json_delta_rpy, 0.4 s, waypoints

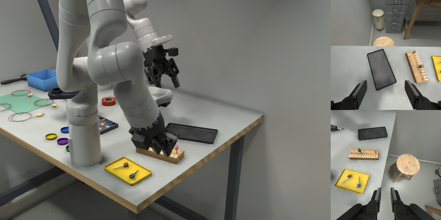R 279 -538 951, 31 43 -85, 83 -56 2, 21. L 339 -158 977, 38 -36 -85, -69 -72 -1, 76. Camera 213 -1321 1404, 9 91 -40, 100 -10 0

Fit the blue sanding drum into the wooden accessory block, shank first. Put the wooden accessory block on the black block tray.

{"right": {"position": {"x": -75.5, "y": 46.1, "z": -60.3}, "rotation": {"roll": 2.1, "pitch": -0.3, "yaw": 6.5}}, "left": {"position": {"x": -104.5, "y": -86.0, "z": -73.0}, "rotation": {"roll": -5.1, "pitch": -4.6, "yaw": 7.8}}}
